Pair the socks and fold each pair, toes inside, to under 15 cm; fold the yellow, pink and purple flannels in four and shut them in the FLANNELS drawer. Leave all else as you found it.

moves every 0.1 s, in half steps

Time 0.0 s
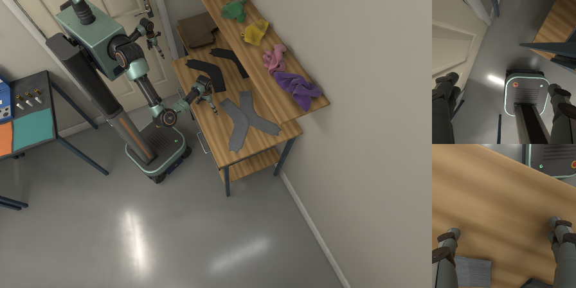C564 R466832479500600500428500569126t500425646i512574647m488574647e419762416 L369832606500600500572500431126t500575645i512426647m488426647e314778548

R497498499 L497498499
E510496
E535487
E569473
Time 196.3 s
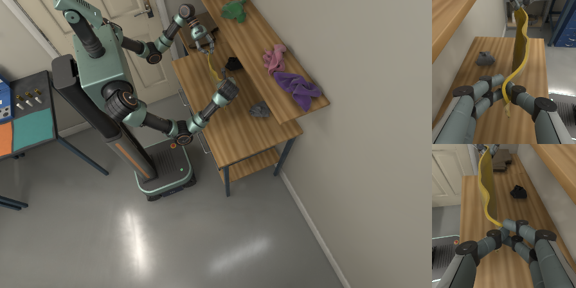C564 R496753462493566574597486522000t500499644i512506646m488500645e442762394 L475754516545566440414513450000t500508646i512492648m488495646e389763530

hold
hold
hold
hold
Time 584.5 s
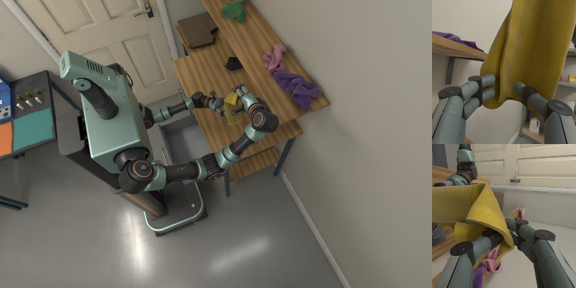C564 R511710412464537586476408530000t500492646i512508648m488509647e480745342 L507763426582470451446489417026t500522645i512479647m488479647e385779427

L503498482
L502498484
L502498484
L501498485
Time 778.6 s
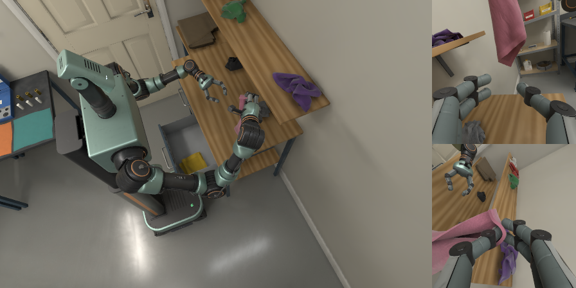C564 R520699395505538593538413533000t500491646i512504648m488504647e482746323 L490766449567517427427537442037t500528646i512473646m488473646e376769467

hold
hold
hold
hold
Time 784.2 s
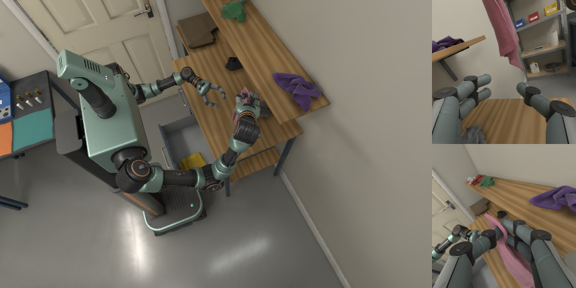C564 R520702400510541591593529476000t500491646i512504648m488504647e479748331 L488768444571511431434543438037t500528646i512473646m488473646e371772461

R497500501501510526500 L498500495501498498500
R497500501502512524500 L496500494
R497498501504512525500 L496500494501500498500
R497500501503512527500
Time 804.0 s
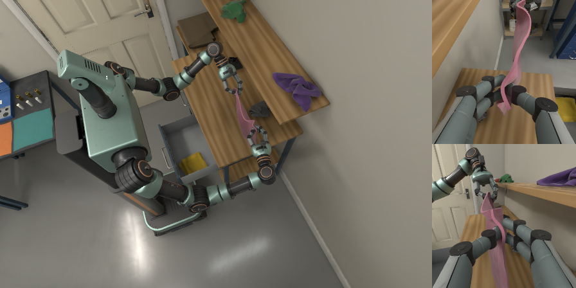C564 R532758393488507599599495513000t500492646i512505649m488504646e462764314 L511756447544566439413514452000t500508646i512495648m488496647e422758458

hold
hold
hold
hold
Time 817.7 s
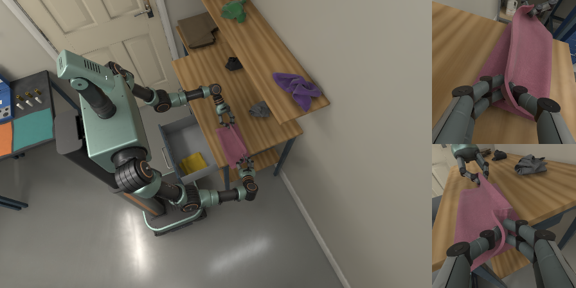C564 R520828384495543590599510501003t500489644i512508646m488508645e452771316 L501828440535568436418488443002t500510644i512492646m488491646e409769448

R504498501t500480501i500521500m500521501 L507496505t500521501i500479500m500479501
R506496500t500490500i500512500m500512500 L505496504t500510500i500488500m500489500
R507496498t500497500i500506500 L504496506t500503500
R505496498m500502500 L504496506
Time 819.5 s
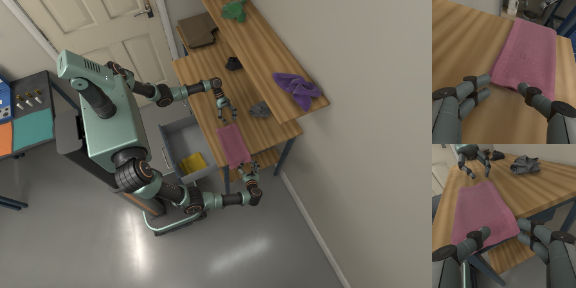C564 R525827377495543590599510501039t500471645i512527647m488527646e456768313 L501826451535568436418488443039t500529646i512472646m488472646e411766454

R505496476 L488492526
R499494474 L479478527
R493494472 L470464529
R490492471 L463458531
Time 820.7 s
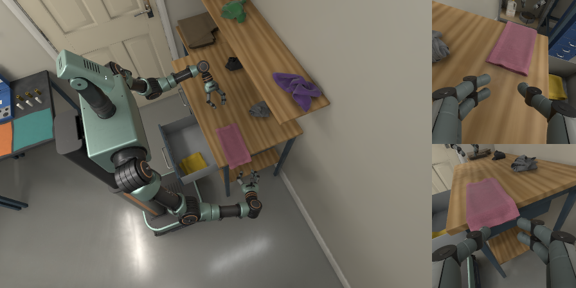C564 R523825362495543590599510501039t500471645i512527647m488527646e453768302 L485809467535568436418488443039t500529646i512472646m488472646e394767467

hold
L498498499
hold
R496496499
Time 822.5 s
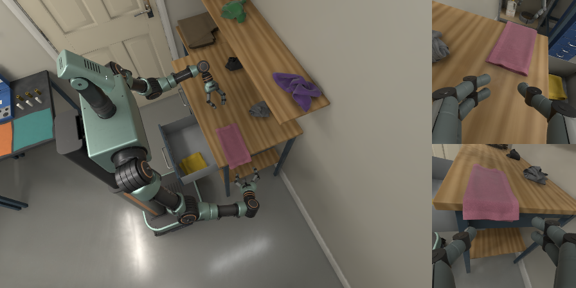C564 R521829364498542591592466518082t500450645i512549647m488549646e451770303 L485809467535568436418488443039t500529646i512472646m488472646e394767467

R496506505501488468500
R494506504501488468500
R494508504501488468500
R494508504501488468500
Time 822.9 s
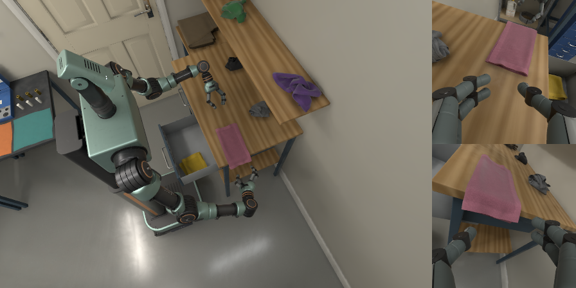C564 R521831365500542591580445526082t500450645i512549647m488549646e450770304 L485809467535568436418488443039t500529646i512472646m488472646e394767467

R496506505502488467500
R494506504502486467500
R494508504502486467500
R497506503501488468500
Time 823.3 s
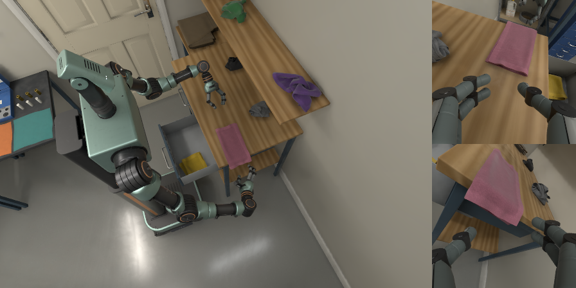C564 R520832366501541591561427532082t500450645i512549647m488549646e450770305 L485809467535568436418488443039t500529646i512472646m488472646e394767467

R497506503501488468500
R494508504502488467500
R494508504502488467500
R494508504499488468500
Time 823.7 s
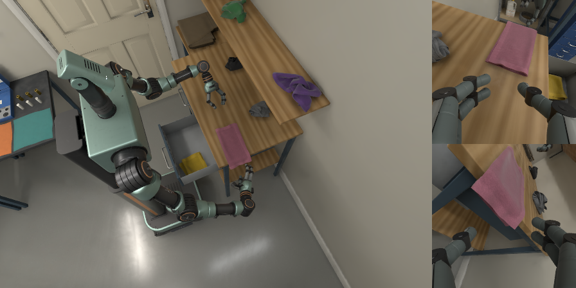C564 R519834367502539592539415535082t500450645i512549647m488549646e450771306 L485809467535568436418488443039t500529646i512472646m488472646e394767467

R497506503501488468500
R494506504501488468500
R494506504501488468500
R494508504502486467500
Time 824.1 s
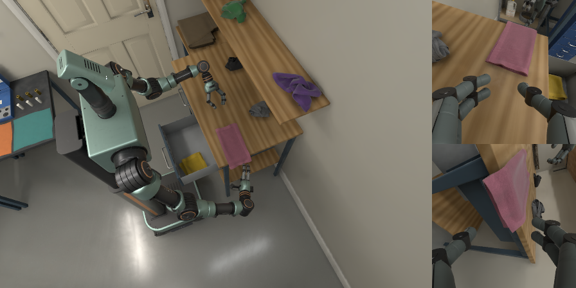C564 R519836368503538592515409538082t500450645i512549647m488549646e450771307 L485809467535568436418488443039t500529646i512472646m488472646e394767467

R496508505502486467500
R496506505502488467500
R495506507500490470500
R493508519501492481500
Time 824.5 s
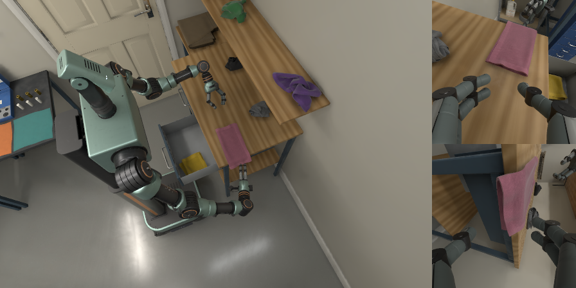C564 R518838370504536593490408537082t500450645i512549647m488549646e451770309 L485809467535568436418488443039t500529646i512472646m488472646e394767467

R492510533
R493510542
R493508542
R494504528
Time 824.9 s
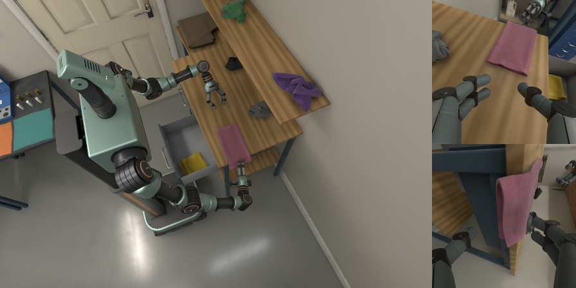C564 R517841378503536593487408536082t500450645i512549647m488549646e453770314 L485809467535568436418488443039t500529646i512472646m488472646e394767467

hold
hold
hold
hold
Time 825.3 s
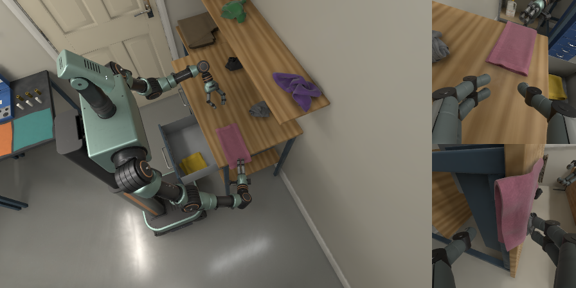C564 R517841379503536593487408536082t500450645i512549647m488549646e453770315 L485809467535568436418488443039t500529646i512472646m488472646e394767467

hold
hold
R501498498
hold
hold
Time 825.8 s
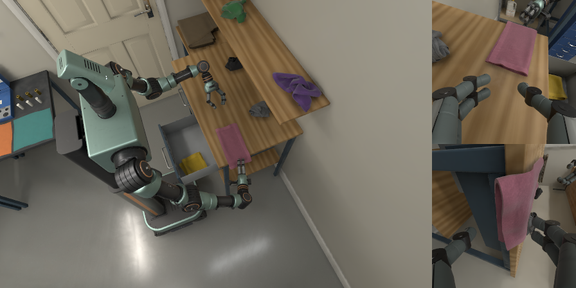C564 R517841379503536593487408536082t500450645i512549647m488549646e454770315 L485809467535568436418488443039t500529646i512472646m488472646e394767467

hold
R492498510
R488496521
R488496527
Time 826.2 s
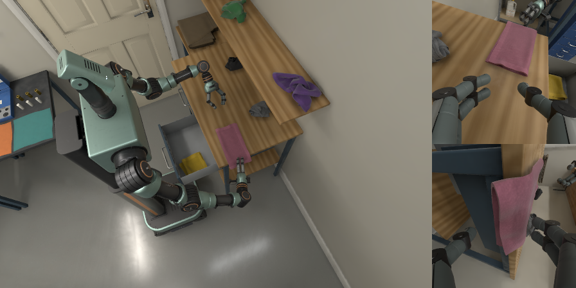C564 R516841382503536593487408536082t500450645i512549647m488549646e452771316 L485809467535568436418488443039t500529646i512472646m488472646e394767467

R488496527
R488498527
R488498527
R488496527
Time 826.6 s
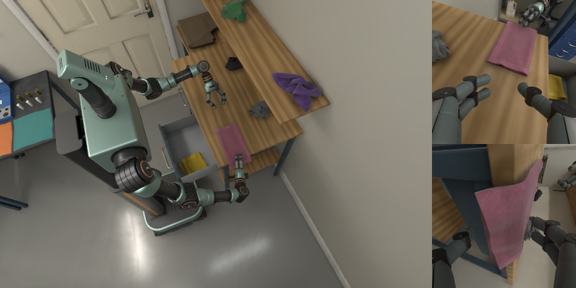C564 R514841388503536593487408536082t500450645i512549647m488549646e450772319 L485809467535568436418488443039t500529646i512472646m488472646e394767467

R489496524
R492492516
R496486505
R496484499
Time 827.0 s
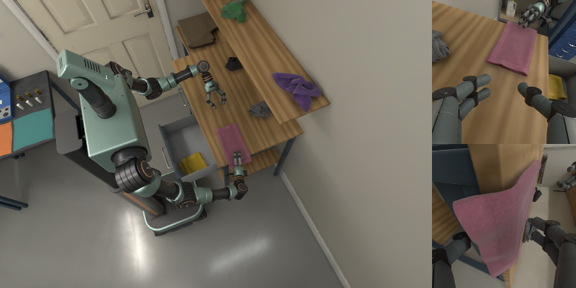C564 R513839391503536593487408536082t500450645i512549647m488549646e447773320 L485809467535568436418488443039t500529646i512472646m488472646e394767467

R498484499
R498484499
R498484499
R500484494
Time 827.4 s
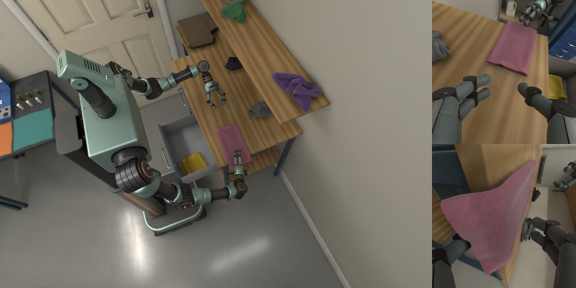C564 R512836391503536593487408536082t500450645i512549647m488549646e445774319 L485809467535568436418488443039t500529646i512472646m488472646e394767467

R502486490
R502486490
R502486490
R502486488
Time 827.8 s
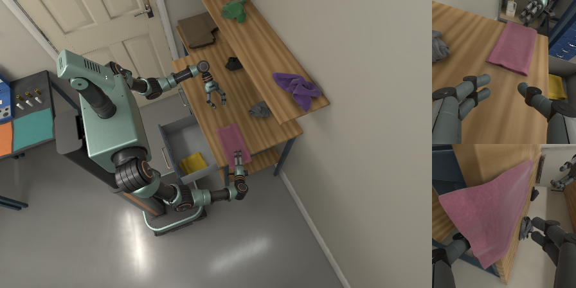C564 R513834388503536593487408536082t500450645i512549647m488549646e444774317 L485809467535568436418488443039t500529646i512472646m488472646e394767467

R502488488
R502486490
R501484492
R501484492
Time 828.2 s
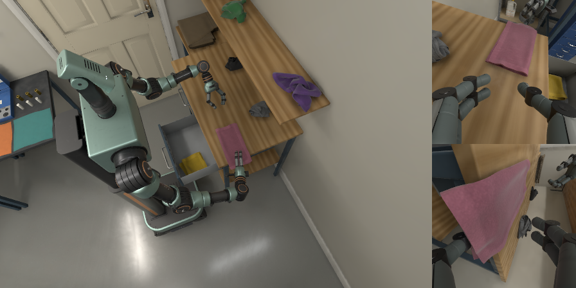C564 R514831387503536593487408536082t500450645i512549647m488549646e443774315 L485809467535568436418488443039t500529646i512472646m488472646e394767467

R503486492
R501486492
R500484494
R498488499
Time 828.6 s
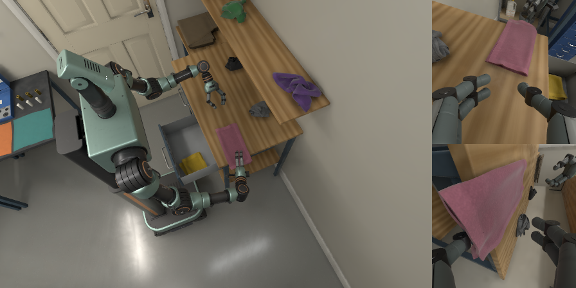C564 R514828385503536593487408536082t500450645i512549647m488549646e442775313 L485809467535568436418488443039t500529646i512472646m488472646e394767467

R497490503
R496490505
R495490507
R495490507
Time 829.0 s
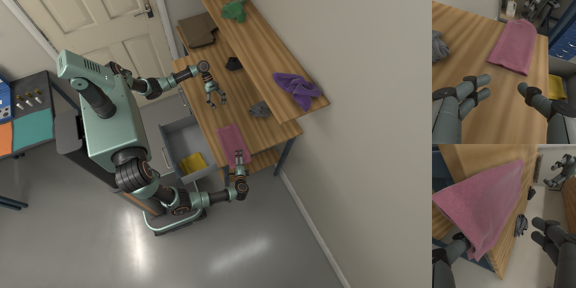C564 R514827387503536593487408536082t500450645i512549647m488549646e441775313 L485809467535568436418488443039t500529646i512472646m488472646e394767467

R495490507
R495490507
R496490505
R497494503
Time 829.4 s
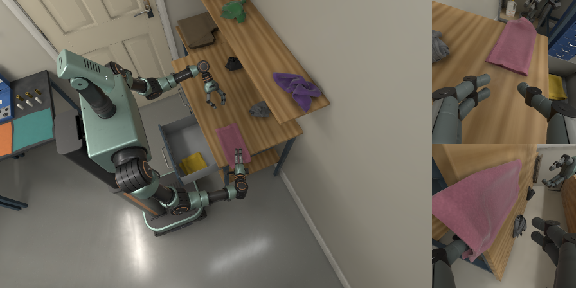C564 R513825388503536593487408536082t500450645i512549647m488549646e440775313 L485809467535568436418488443039t500529646i512472646m488472646e394767467

hold
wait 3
Rt500506500i500495500m500495500
hold
R499500497i500495500m500495500
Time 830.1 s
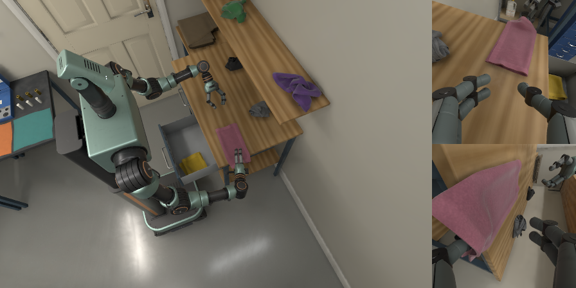C564 R513825388503536593487408536073t500455645i512545647m488545646e440775314 L485809467535568436418488443039t500529646i512472646m488472646e394767467

Ri500495500m500495500
Ri500495500m500495500
Rt500503500i500495500m500495500
Rt500505500i500495500m500495500
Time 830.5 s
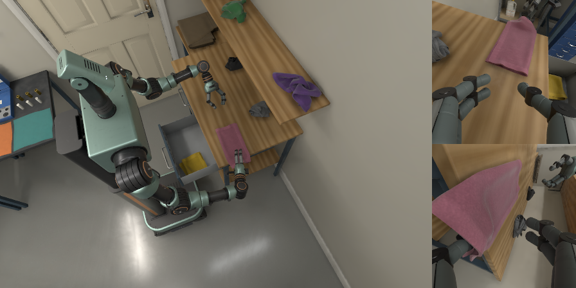C564 R513825388503536593487408536066t500457645i512539647m488540646e440775314 L485809467535568436418488443039t500529646i512472646m488472646e394767467

Ri500495500m500495500
Rt500505500i500495500m500495500
Rt500505500i500495500m500495500
Rt500505500i500495500m500495500
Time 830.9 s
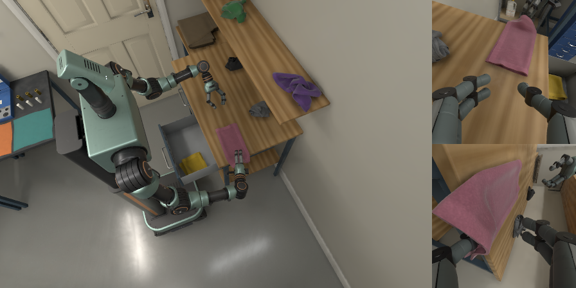C564 R513825388503536593487408536054t500463646i512534647m488534646e440775314 L485809467535568436418488443039t500529646i512472646m488472646e394767467

Rt500505500i500495500m500495500
Rt500505500i500495500m500495500
Rt500505500i500495500m500495500
Rt500505500i500495500m500495500
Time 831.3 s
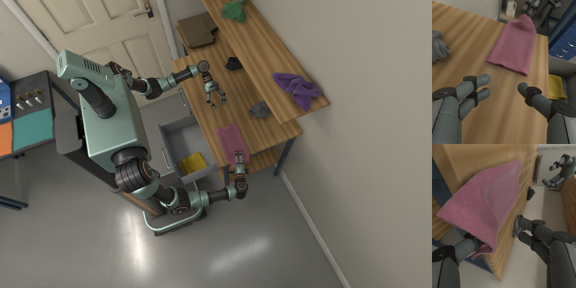C564 R513825388503536593487408536043t500468646i512528647m488528647e440775314 L485809467535568436418488443039t500529646i512472646m488472646e394767467

Rt500505500i500495500m500495500
Rt500505500i500495500m500495500
Rt500505500i500495500m500495500
Rt500505500i500495500m500495500
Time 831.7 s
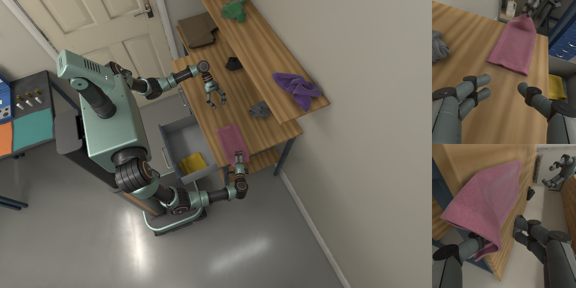C564 R513825388503536593487408536031t500475646i512522647m488522646e440775314 L485809467535568436418488443039t500529646i512472646m488472646e394767467

Rt500505500i500495500m500495500
Rt500505500i500495500m500495500
Rt500505500i500495500m500495500
Rt500505500i500495500m500495500
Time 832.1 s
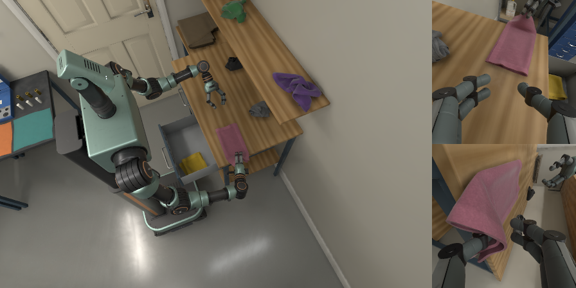C564 R513825388503536593487408536019t500481646i512516647m488517647e440775314 L485809467535568436418488443039t500529646i512472646m488472646e394767467

Rt500505500i500495500m500495500
Rt500505500i500495500m500495500
Rt500505500i500495500m500495500
Rt500505500i500495500m500495500
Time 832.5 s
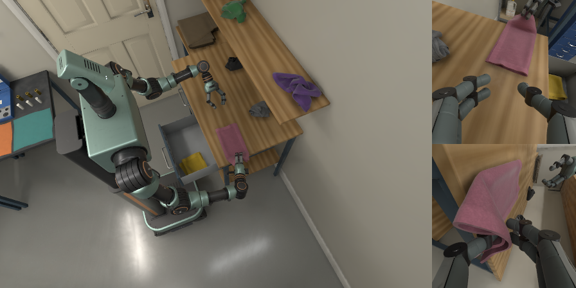C564 R513825388503536593487408536007t500486646i512511647m488511647e440775314 L485809467535568436418488443039t500529646i512472646m488472646e394767467

Rt500505500i500495500m500495500
Rt500506500i500494500m500495500
Rt500506500i500494500m500494500
Rt500503499i500493499m500493499
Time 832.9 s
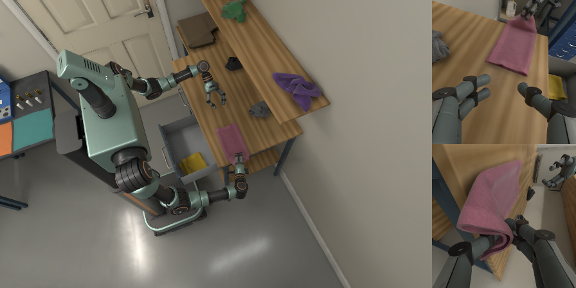C564 R513825388503536593487408536003t500488647i512508648m488508648e440775314 L485809467535568436418488443039t500529646i512472646m488472646e394767467

Ri500492499m500492499
Rt500509496i500492497m500494497
Rt500519492i500487493m500488494
Rt500527487i500482490m500483491
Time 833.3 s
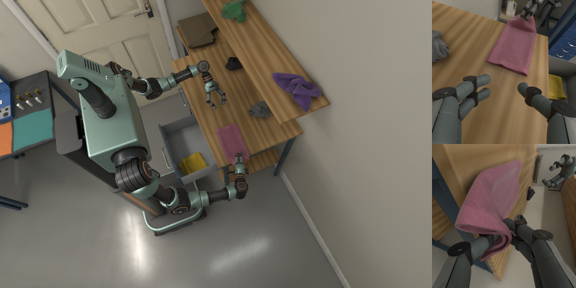C564 R513825388503536593487408536001t500488647i512506648m488506648e440775314 L485809467535568436418488443039t500529646i512472646m488472646e394767467

Rt500528485i500480489m500481490
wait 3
R499498497
R499500497
R499502497
R499504497
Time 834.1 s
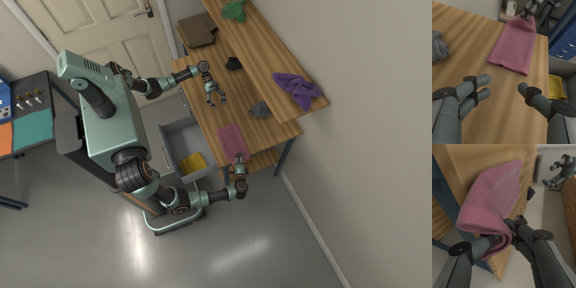C564 R514826388503536593487408536000t500489647i512506648m488506647e440775314 L485809467535568436418488443039t500529646i512472646m488472646e394767467

R499504497
R499502497
R499502497
R499502497
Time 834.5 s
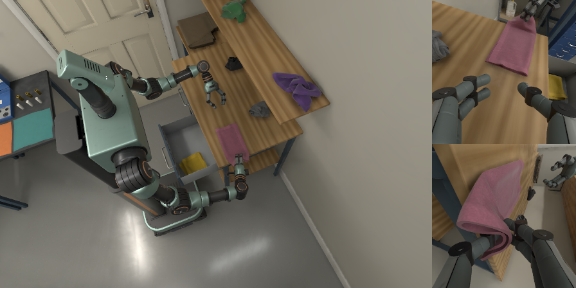C564 R514827388503536593487408536000t500489647i512507648m488506647e441775314 L485809467535568436418488443039t500529646i512472646m488472646e394767467

R501504496
R501504496
R499502497
R499502497
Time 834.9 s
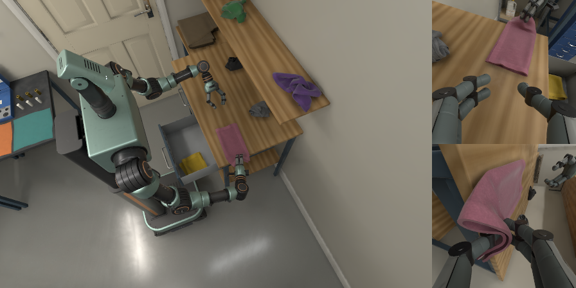C564 R514828387503536593487408536000t500489647i512507648m488506647e441775314 L485809467535568436418488443039t500529646i512472646m488472646e394767467

R499504497
R499504497
R499504497
R499504497
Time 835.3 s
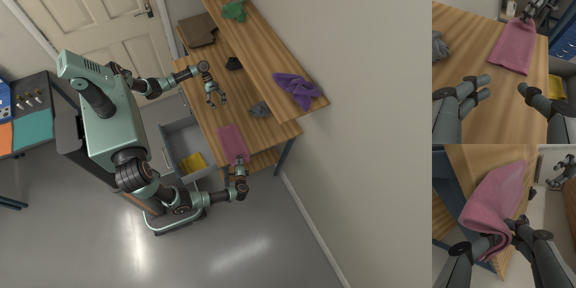C564 R514829387503536593487408536000t500489647i512507648m488506647e442775314 L485809467535568436418488443039t500529646i512472646m488472646e394767467

R500504496
R500504496
R500504496
R499504497
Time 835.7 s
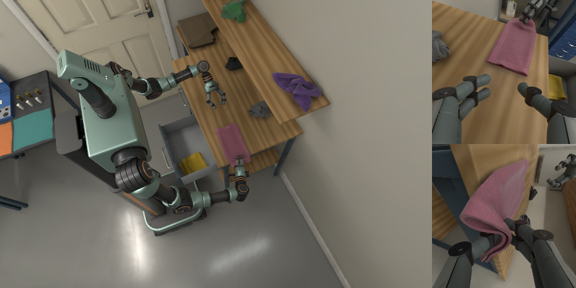C564 R514830386503536593487408536000t500489647i512507648m488506647e443774314 L485809467535568436418488443039t500529646i512472646m488472646e394767467

R499504497
R499504497
R499502497
hold
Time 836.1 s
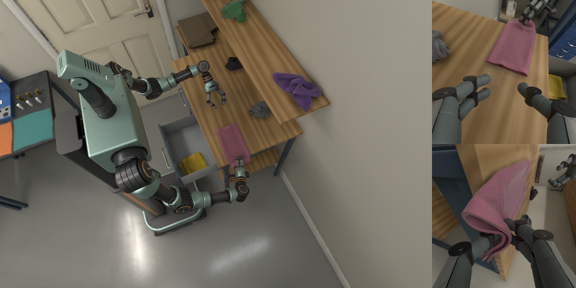C564 R514832386503536593487408536000t500489647i512506648m488506647e443774314 L485809467535568436418488443039t500529646i512472646m488472646e394767467

hold
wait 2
R497486503492500497500
R495474509485500494500
R493466512483500494500
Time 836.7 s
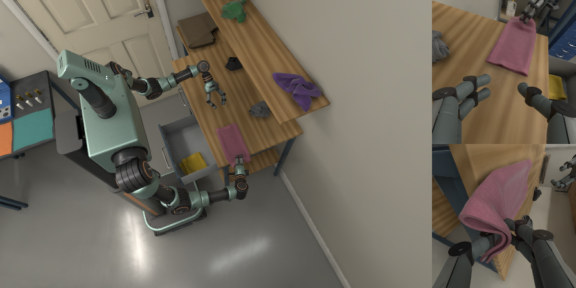C564 R514828387504543590484411543000t500489647i512506648m488506647e440775314 L485809467535568436418488443039t500529646i512472646m488472646e394767467

R495466513483498494500
R495468513483498494500
R496468511483500494500
R494468511485500494500
